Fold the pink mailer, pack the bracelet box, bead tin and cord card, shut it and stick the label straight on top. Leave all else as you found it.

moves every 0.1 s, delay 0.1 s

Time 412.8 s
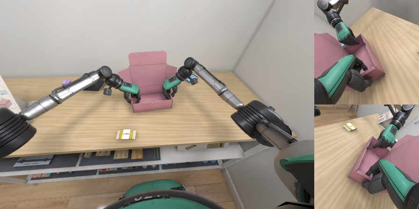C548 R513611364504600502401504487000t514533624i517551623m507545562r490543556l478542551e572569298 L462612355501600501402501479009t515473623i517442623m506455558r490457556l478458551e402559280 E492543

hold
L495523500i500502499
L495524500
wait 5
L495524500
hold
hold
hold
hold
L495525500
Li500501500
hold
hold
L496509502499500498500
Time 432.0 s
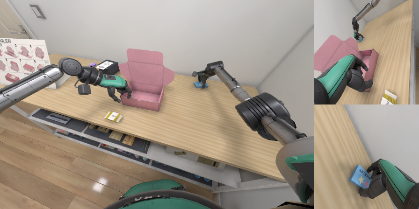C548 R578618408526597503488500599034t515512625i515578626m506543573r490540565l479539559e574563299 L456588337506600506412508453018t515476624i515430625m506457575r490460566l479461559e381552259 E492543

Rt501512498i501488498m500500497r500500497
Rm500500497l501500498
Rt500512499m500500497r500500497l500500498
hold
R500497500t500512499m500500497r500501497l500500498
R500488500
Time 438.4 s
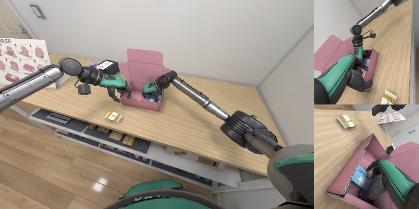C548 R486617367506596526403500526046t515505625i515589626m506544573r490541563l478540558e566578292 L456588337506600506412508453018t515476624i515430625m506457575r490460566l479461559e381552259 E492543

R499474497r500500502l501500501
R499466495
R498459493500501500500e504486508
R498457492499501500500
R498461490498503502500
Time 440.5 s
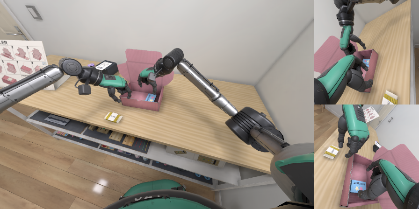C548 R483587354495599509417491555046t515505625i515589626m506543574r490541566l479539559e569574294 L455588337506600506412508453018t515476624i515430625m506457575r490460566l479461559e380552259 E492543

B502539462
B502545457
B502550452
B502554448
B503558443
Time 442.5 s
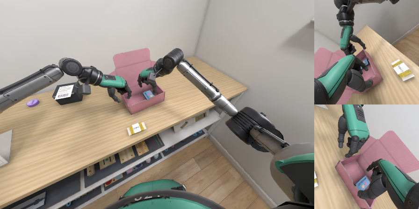C548 R483588354495599509417491555046t515505625i515589626m506543574r490541566l479539559e570574294 L456588338506600507412508453018t515476624i515430625m506457575r490460566l479461559e381552260 E492543

B501530471
B500524477
B500517483
B500510490
hold
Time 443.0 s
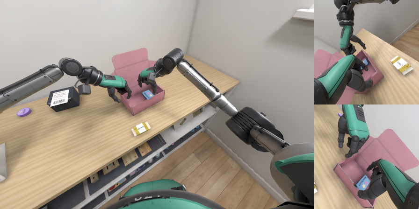C548 R483588354495599509417491555046t515505625i515589626m506543574r490541566l479539559e570574294 L456588337506600506412508453018t515476624i515430625m506457575r490460566l479461559e381552260 E492543

hold
hold
hold
hold
hold
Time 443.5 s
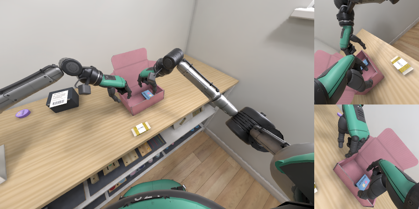C548 R483588354495599509417491555046t515505625i515589626m506543574r490541566l479539559e569574294 L456588337506600506412508453018t515476624i515430625m506457575r490460566l479461559e380552259 E492543

E513498
E540494
E576489
E608484
E627481
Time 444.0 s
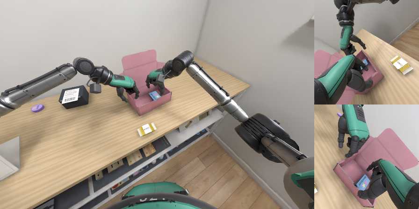C547 R497588355496599510424491564046t515505625i515589626m506543574r490541566l479539559e576575284 L468589341506600506407508464018t515476624i515430625m506457575r490460566l479461559e385552272 E498542

E627481
E609484
E575489
hold
hold
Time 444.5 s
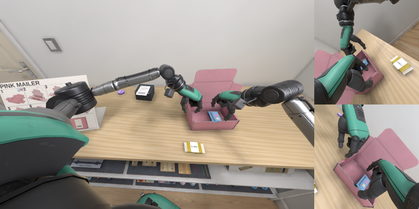C542 R566590332502599510471491595046t515505625i515589626m506543574r490541566l479539559e594577229 L534591336509600501402508521018t515476624i515430625m506457575r490460566l479461559e427554324 E532537

hold
hold
hold
hold
R519500499500493500500 L481501514502494501500t500502500i500498500
R538500498500486500500 L461503528504487503500t500507500i500493500
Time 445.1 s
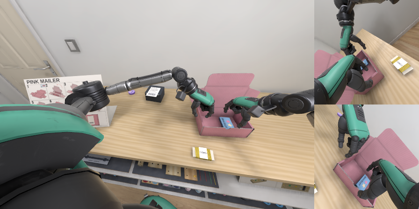C541 R572590327503599510477491597046t515505625i515589626m506543574r490541566l479539559e594577223 L541591333509600501404508527018t515476624i515430625m506457575r490460566l479461559e433554328 E535537

R550499498500482500500 L448504536505483504500t500513500i500487500
R549499498500481500500 L449504534505483504500t500516500i499484500
R549499498500481500500 L450503535506483504500t500514500i500486500
R549500498500482500500 L452503537506484504500
R549500498500482500500 L454503540505484504500
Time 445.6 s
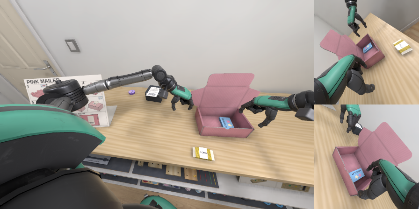C541 R594590326500600510451491587046t515505625i515589626m506543574r490541566l479539559e598571224 L519592349502599510400502501042t515492624i515413625m506457575r490460566l479461559e414549322 E535537

R548500498500482500500 L457502542505484504500
R541500499501484500500 L464502538505486503500
R534501499500487499500 L471501532504488503500
R530501499500489499500 L474501528504489502500
R521500499500492499500 L470501532504488503500
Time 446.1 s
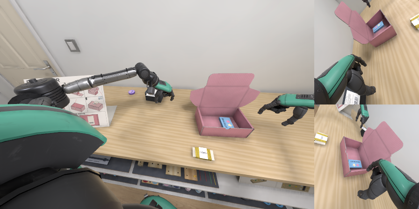C541 R615590326497599510429491569046t515505625i515589626m506543574r490541566l479539559e597558235 L498594368493598518403497476048t515497624i515410625m506457575r490460566l479461559e404544317 E535537

L464502539505486503500
R502501499 L460502544505484504500
L459501544505483504500
L459501545506483504500
L458501545506483504500e501498501
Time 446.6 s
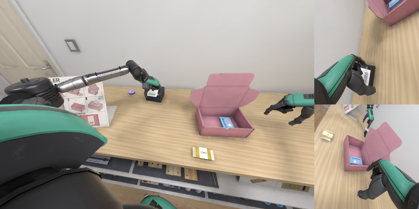C541 R621590325497599510424491564046t515505625i515589626m506543574r490541566l479539559e595550241 L480594388482596522412495453048t515497624i515410625m506457575r490460566l479461559e402543315 E535537

L458502546506484504500e504498504
L459501546506484504500
L460503545506484504500
L460504545506483504500
L460510545506483504500
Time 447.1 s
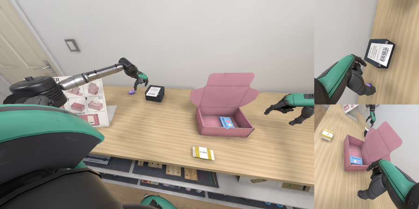C541 R621590325497599510424491564046t515505625i515589626m506543574r490541566l479539559e595550241 L459595410470592524429495430048t515497624i515410625m506457575r490460566l479461559e404543317 E535537

L461516544506483504500
L462522543506483504500
L463524542507484504500
L474519530505488503500
L488509514
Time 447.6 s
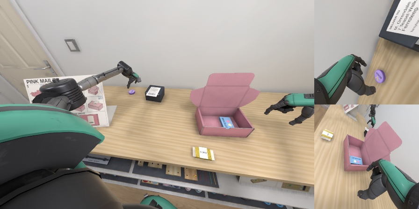C541 R621590325497599510424491564046t515505625i515589626m506543574r490541566l479539559e595550241 L438603432457588521453499412048t515497624i515410625m506457575r490460566l479461559e416549323 E535537

hold
hold
hold
hold
hold
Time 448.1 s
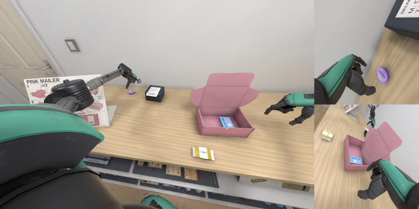C541 R621590325497599510424491564046t515505625i515589626m506543574r490541566l479539559e595550241 L435605436455587521457500410048t515497624i515410625m506457575r490460566l479461559e420550325 E535537

L501500501
L501499501
L501499501
hold
hold
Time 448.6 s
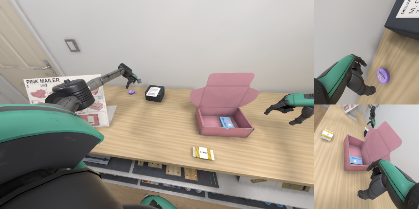C541 R621590325497599510424491564046t515505625i515589626m506543574r490541566l479539559e595550241 L435605436455587521457500410048t515497624i515410625m506457575r490460566l479461559e421551325 E535537

L498512498
L495524496
L495530496
L496526498
L499523498
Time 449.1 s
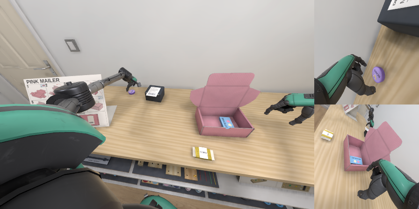C541 R621590325497599510424491564046t515505625i515589626m506543574r490541566l479539559e595550241 L434612435455587521457500410048t515497624i515410625m506457575r490460566l479461559e421553325 E535537

L499519499
L500511500
hold
hold
hold
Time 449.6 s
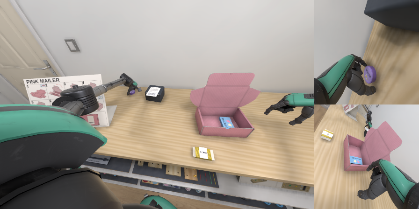C541 R621590325497599510424491564046t515505625i515589626m506543574r490541566l479539559e595550241 L434620435455587521457500410048t515497624i515410625m506457575r490460566l479461559e423556325 E535537

hold
hold
L499499499
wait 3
Lt500497500i500503500
Lt500491500i500509500
Lt500488500i500512500
